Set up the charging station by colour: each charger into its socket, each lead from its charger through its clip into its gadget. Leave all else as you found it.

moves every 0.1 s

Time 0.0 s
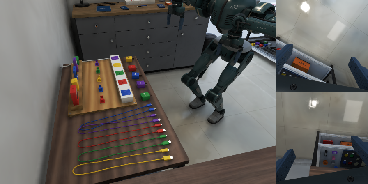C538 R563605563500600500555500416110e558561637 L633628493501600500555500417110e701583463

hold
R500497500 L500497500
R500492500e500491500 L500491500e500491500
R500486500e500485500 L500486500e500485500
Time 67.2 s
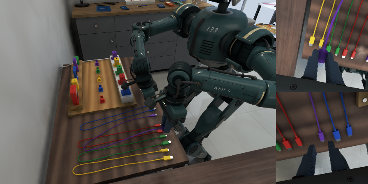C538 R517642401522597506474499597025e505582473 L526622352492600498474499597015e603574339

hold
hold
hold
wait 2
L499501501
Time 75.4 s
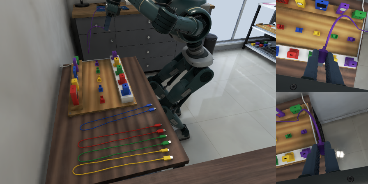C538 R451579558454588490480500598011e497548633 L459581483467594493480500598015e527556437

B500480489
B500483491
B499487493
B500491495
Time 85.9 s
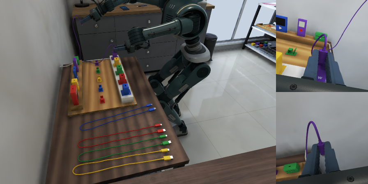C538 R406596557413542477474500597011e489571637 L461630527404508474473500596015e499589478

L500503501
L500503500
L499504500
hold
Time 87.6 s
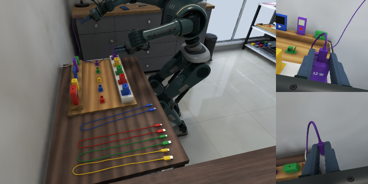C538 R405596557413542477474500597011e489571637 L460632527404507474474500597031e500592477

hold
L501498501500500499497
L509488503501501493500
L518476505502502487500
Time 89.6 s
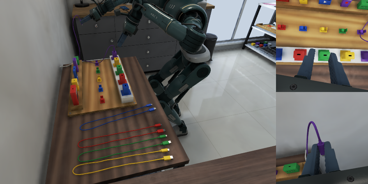C538 R405596557413542477474500597011e489571637 L476599473450586496492499600028e556572425

hold
hold
hold
hold
L500501500
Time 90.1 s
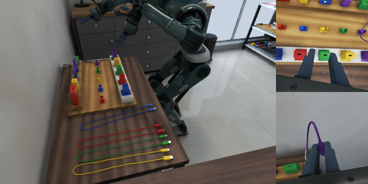C538 R406596557412542477474500597011e489571637 L476598473450587496492500600028e556572425

hold
L500501500
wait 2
B500501501
B503505511
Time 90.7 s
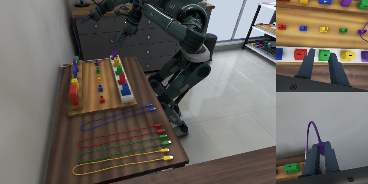C538 R406596556413542476474500597011e489571636 L477599473450587496491500600028e556572425

B507512529
L499501499 B511519546
B512522553
B511520549
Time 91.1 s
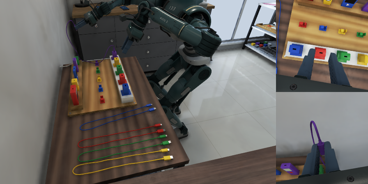C538 R404596525416543465462500592011e478571618 L485599451451587490478499598028e568572416

B508514535
hold
L500499501499500499500
hold
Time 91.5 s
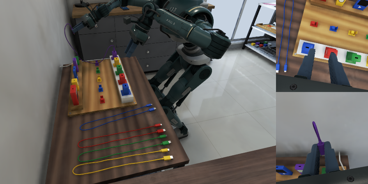C538 R404596516418542462458500591011e472571608 L488599445452587487474500597028e575572412

hold
hold
hold
hold
R504506488499502502500
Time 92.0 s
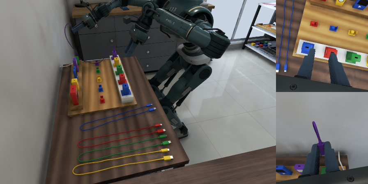C538 R404596516418542462458500591011e472571609 L488599445452587487474500597028e574571412

R507512475498504505500
R510516466498505506500
R511518463498505506500
R510521462498505506500
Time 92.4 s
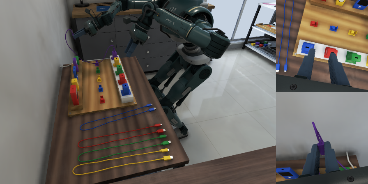C538 R407601505414536465463500593011e472576596 L488599445452587487474500597028e574571412

R508524463498505506500
R502529468498505505500
R496531475498505505500
R491529485498504506500
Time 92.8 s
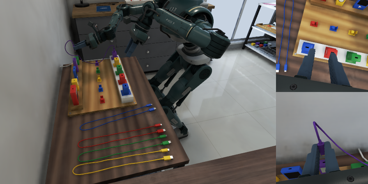C538 R410611491409528471470500595011e475586578 L488599445452587487474500597028e574571412

R491524493499504506500
R494513499
R498505500
hold
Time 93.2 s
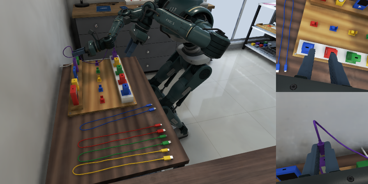C538 R407620488406522475474500597011e478591573 L488599445452587487474500597028e574571412

hold
hold
R500504500499500500500
R501508501
R501509500499500500500
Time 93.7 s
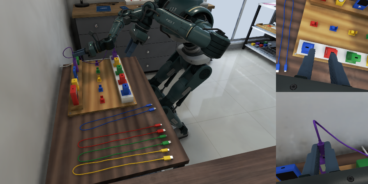C538 R407621488406522475474500597011e478592573 L488599445452587487474500597028e574571412

R500507500
R500505500
R500505500
hold
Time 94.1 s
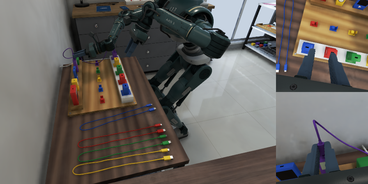C538 R407623488406521475474501597011e478593572 L489599445452587487474500597028e574571412

hold
R501507499501500498500
R501510499
R500513500501500497500
R499517501501500495500
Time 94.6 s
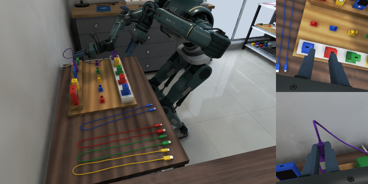C538 R407623488405521475475501597011e478593572 L489599445452587487474500597028e574571412

R499517501501500495500
R500517500501500495500
R500518500
hold
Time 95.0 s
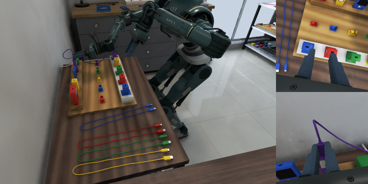C538 R407624488406522475475501597011e479594572 L489598445452587487474500597028e574571412

hold
R500510500500500498500
R500503500500500500516
R500501500
R499501500500500499500
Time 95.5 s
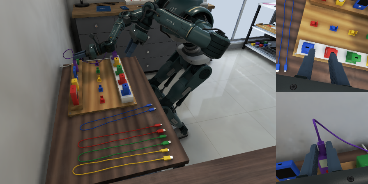C538 R407625488405521475475501597021e478594572 L488599445452587487474500597028e574572412

hold
R502499500500500500497
R512500503e497496506
R522500506500500499500
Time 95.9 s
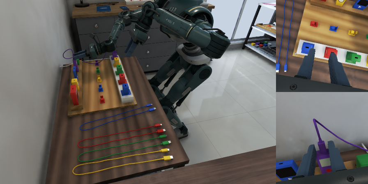C538 R409624488406521475475501597024e478593573 L488599445452587487474500597028e574571412

R529495508501500496500
R532489507502500491500
R529480507503500487500
R526474507504500484500
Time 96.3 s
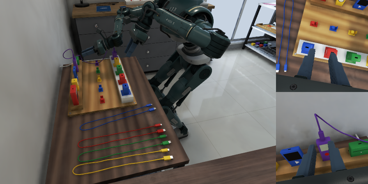C538 R421620492409532476474501597024e475589579 L488599445452587487474500597028e574571412

R523470507504500482500
R522469508504500482500
R520469511504500482500
R520470513505500482500
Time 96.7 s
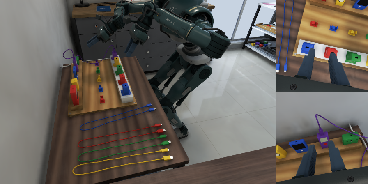C538 R430607496420556478475501597024e473579583 L488599445452587487474500597028e574571412

R520472516505500482500
R519474518504500482500
R514479517504500482500
R510484513504500483500
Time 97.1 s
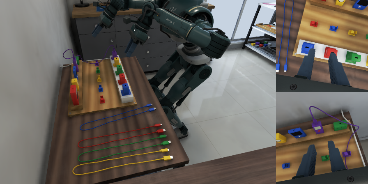C538 R437597502434573482475501597024e473571586 L488599445452587487474500597028e574571412

R506491507503500489500
hold
hold
hold
hold
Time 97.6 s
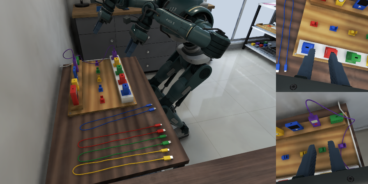C538 R439594505444582485475501597024e473570586 L488599445452587487474500597028e574571412

hold
B500503501
B501508504
B501514507
B501519510
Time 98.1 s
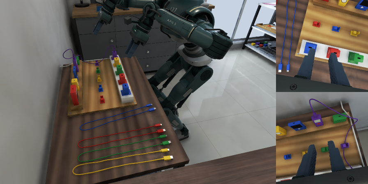C538 R440594500445582484474501596024e474570582 L490599442452587486473500596028e576571409

B502524512
B503528515
B503532517
B502535518
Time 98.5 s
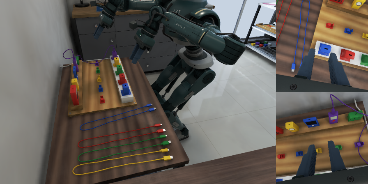C538 R444594484445582482470501595024e474570566 L496599427453587484469500595028e584571398

B502537518
B503538519
B503537519
B503536519
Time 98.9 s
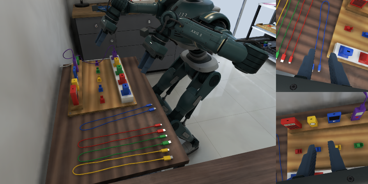C538 R451594461446582479465501594024e477570545 L506599407454587482464500593028e596571384

B502534518
B502532516
B502528514
B502524512
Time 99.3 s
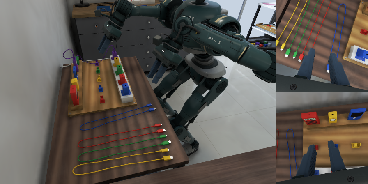C538 R458594444447582477461501592024e480570527 L515599392455587480460500592028e606571371

B502519510
B501514507
B501508504
B500503502
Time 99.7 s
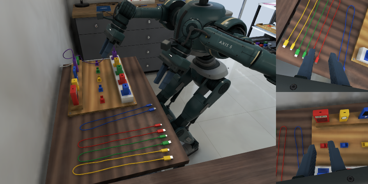C538 R462594433448582475458501591024e481570518 L521599383455587479458500591028e611571366

B501504503
B503509505
B505516508
B506521511
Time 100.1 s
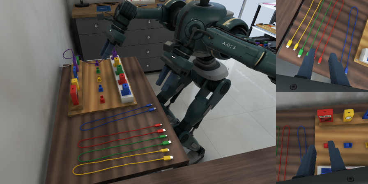C538 R463594429448582474457501590024e481570514 L522599380456587478457500590028e614571363

B506526513
B507530515
B509534517
B510536519
